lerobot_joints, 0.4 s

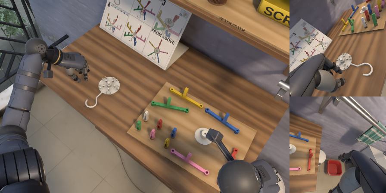R joints 93 13 -74 93 -122 98 -106, 561 29 282, 0 0 -100, 100 0 0, 96, tips 15 -12 123, 21 106 124, 4 106 125, -13 107 122, -28 104 102. L joints -16 41 67 90 70 -92 -49, 296 655 83, 9 -1 -100, -99 11 -9, 3, tips 20 -35 125, 22 -63 129, 6 -44 74, -10 -40 66, -21 -39 60. Torso joints 685. Camera 226 -43 957, 26 49 -83, 91 -40 4
{"right_j1.pos": 93.5, "right_j2.pos": 12.6, "right_j3.pos": -74.4, "right_j4.pos": 93.5, "right_j5.pos": -122.5, "right_j6.pos": 98.1, "right_j7.pos": -106.0, "right_grip.pos": 100, "right_thumb_x.pos": 15.0, "right_thumb_y.pos": -12.0, "right_thumb_z.pos": 123.1, "right_index_x.pos": 21.1, "right_index_y.pos": 105.6, "right_index_z.pos": 124.2, "right_middle_x.pos": 4.0, "right_middle_y.pos": 106.3, "right_middle_z.pos": 125.3, "right_ring_x.pos": -12.5, "right_ring_y.pos": 106.7, "right_ring_z.pos": 121.6, "right_little_x.pos": -28.1, "right_little_y.pos": 104.3, "right_little_z.pos": 102.2, "left_j1.pos": -16.4, "left_j2.pos": 41.3, "left_j3.pos": 66.9, "left_j4.pos": 90.2, "left_j5.pos": 69.8, "left_j6.pos": -92.2, "left_j7.pos": -48.5, "left_grip.pos": 3, "left_thumb_x.pos": 20.5, "left_thumb_y.pos": -35.0, "left_thumb_z.pos": 124.9, "left_index_x.pos": 21.6, "left_index_y.pos": -62.9, "left_index_z.pos": 128.5, "left_middle_x.pos": 5.9, "left_middle_y.pos": -43.8, "left_middle_z.pos": 74.5, "left_ring_x.pos": -10.0, "left_ring_y.pos": -40.1, "left_ring_z.pos": 65.9, "left_little_x.pos": -21.0, "left_little_y.pos": -39.2, "left_little_z.pos": 59.6, "t1.pos": 684.6}

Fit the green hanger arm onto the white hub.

{"right_j1.pos": 93.5, "right_j2.pos": 12.6, "right_j3.pos": -74.5, "right_j4.pos": 93.5, "right_j5.pos": -122.5, "right_j6.pos": 98.1, "right_j7.pos": -106.0, "right_grip.pos": 100, "right_thumb_x.pos": 14.9, "right_thumb_y.pos": -12.0, "right_thumb_z.pos": 123.1, "right_index_x.pos": 21.1, "right_index_y.pos": 105.6, "right_index_z.pos": 124.3, "right_middle_x.pos": 3.9, "right_middle_y.pos": 106.3, "right_middle_z.pos": 125.3, "right_ring_x.pos": -12.6, "right_ring_y.pos": 106.7, "right_ring_z.pos": 121.6, "right_little_x.pos": -28.2, "right_little_y.pos": 104.3, "right_little_z.pos": 102.2, "left_j1.pos": -16.4, "left_j2.pos": 41.2, "left_j3.pos": 66.8, "left_j4.pos": 90.2, "left_j5.pos": 69.6, "left_j6.pos": -92.2, "left_j7.pos": -48.5, "left_grip.pos": 7, "left_thumb_x.pos": 21.5, "left_thumb_y.pos": -30.0, "left_thumb_z.pos": 124.9, "left_index_x.pos": 20.6, "left_index_y.pos": -65.0, "left_index_z.pos": 129.4, "left_middle_x.pos": 5.9, "left_middle_y.pos": -40.8, "left_middle_z.pos": 73.4, "left_ring_x.pos": -10.1, "left_ring_y.pos": -39.4, "left_ring_z.pos": 66.5, "left_little_x.pos": -20.7, "left_little_y.pos": -39.2, "left_little_z.pos": 59.6, "t1.pos": 684.6}
